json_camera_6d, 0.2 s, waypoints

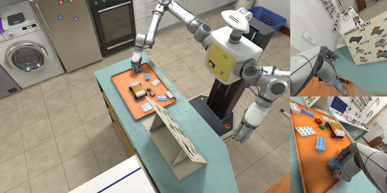R -56 -227 1516, 5 61 79, -43 73 -53, 29, tips 16 31 132, 25 77 135, 6 77 134, -11 43 69. L 445 145 868, 4 61 80, 60 -65 46, 104, tips 9 10 133, 25 -112 135, 6 -113 135, -11 -113 131. Base. Camera 1089, -5 -61 -79
{"right": {"position": [-0.056, -0.227, 1.516], "rotation": [0.900, 0.319, -0.296, -0.433, 0.727, -0.533], "gripper": 0.029, "thumb": [0.016, 0.031, 0.132], "index": [0.025, 0.077, 0.135], "middle": [0.006, 0.077, 0.134], "ring": [-0.011, 0.043, 0.069]}, "left": {"position": [0.445, 0.145, 0.868], "rotation": [-0.796, -0.460, 0.393, 0.604, -0.649, 0.462], "gripper": 0.104, "thumb": [0.009, 0.010, 0.133], "index": [0.025, -0.112, 0.135], "middle": [0.006, -0.113, 0.135], "ring": [-0.011, -0.113, 0.131]}, "base": [0.000, 0.000, 0.000]}

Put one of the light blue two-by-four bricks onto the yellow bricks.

{"right": {"position": [-0.056, -0.227, 1.516], "rotation": [0.900, 0.319, -0.297, -0.433, 0.727, -0.533], "gripper": 0.048, "thumb": [0.014, 0.017, 0.134], "index": [0.026, 0.082, 0.135], "middle": [0.007, 0.083, 0.136], "ring": [-0.010, 0.044, 0.071]}, "left": {"position": [0.445, 0.145, 0.868], "rotation": [-0.796, -0.461, 0.392, 0.604, -0.649, 0.462], "gripper": 0.104, "thumb": [0.009, 0.010, 0.133], "index": [0.025, -0.112, 0.135], "middle": [0.006, -0.113, 0.135], "ring": [-0.011, -0.113, 0.131]}, "base": [0.000, 0.000, 0.000]}
